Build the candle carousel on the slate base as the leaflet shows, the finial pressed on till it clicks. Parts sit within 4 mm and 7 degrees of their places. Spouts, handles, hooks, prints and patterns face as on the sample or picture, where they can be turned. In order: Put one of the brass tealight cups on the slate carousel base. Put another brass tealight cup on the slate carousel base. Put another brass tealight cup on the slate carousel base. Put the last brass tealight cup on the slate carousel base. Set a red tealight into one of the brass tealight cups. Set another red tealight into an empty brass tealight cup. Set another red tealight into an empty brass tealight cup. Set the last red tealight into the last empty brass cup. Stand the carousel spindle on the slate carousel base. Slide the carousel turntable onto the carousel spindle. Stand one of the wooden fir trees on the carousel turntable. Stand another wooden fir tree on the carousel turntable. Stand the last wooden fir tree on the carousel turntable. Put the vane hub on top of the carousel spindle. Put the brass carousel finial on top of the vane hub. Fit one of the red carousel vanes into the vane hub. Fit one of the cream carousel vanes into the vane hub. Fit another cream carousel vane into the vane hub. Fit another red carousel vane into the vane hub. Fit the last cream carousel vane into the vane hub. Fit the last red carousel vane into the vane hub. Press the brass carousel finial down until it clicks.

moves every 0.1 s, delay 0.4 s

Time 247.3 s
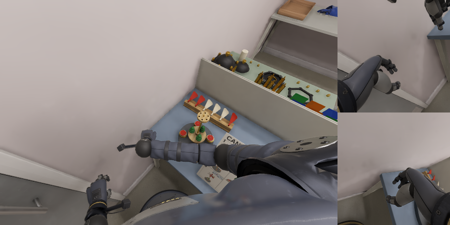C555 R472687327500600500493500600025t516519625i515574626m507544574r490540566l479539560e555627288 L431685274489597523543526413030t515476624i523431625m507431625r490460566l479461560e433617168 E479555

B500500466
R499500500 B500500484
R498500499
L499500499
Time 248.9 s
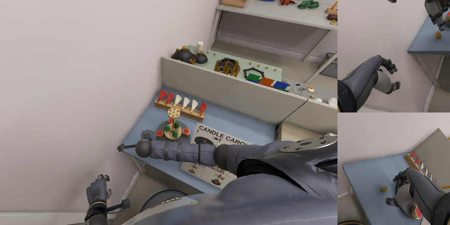C555 R471687327500600500493500600044t515508626i517588627m505546595r490540566l479539560e553627289 L430685274489597523543526413030t515476624i523431625m507431625r490460566l479461560e434616167 E479555

hold
hold
hold
hold
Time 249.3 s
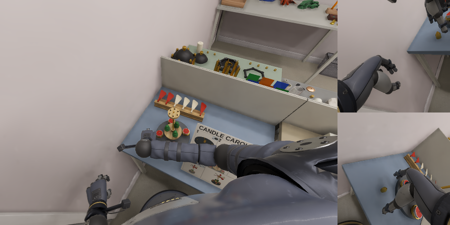C555 R471687327500600500493500600096t515488623i523606624m506604625r490540566l479539560e553627289 L430685274489597523543526413030t515476624i523431625m507431625r490460566l479461560e434616167 E479555

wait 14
R498502501t500504501i500497501m500497500
R496505502t500515501i500486501m500489500
R495508503t500516501i500485501m500487500
R495510502t500513500i500489500m500487500
R497506501t500513500i500489500m500487500
Rt500514500i500488500m500488500
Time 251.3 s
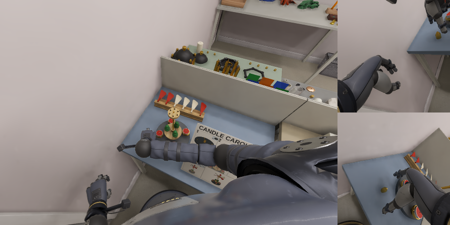C555 R470688327500600500493500600096t515491624i523603625m506604625r490540566l479539560e552627289 L430685274489597523543526413030t515476624i523431625m507431625r490460566l479461560e434616167 E479555

Rt500514500i500489500m500488500
Rt500510500i500488500m500488500
Rt500499500i500499500m501500500
Rt501504499i500497499m500498499r500500499l500501499
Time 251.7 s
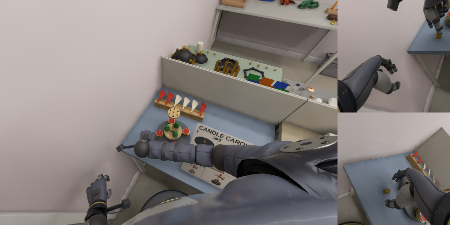C555 R469691328500600500493500600055t515513624i523582626m506584625r490540566l479539560e550628289 L430685274489597523543526413030t515476624i523431625m507431625r490460566l479461560e434616167 E479555

Rt500502500i500497500m500496500r499500500l500501500
Rt500503500m500496500
Rm500496500
Rt500503500i500498500m500499500
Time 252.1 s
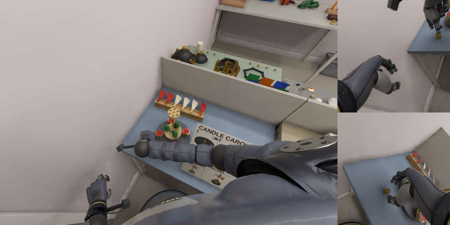C555 R469691328500600500493500600041t515520624i523575626m506577625r490540566l479539560e550628289 L430685274489597523543526413030t515476624i523431625m507431625r490460566l479461560e434616167 E479555

Rt500499500i500499500m500500501l500499500
Rt500499500m500499501
Rt500499500
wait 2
R500505500
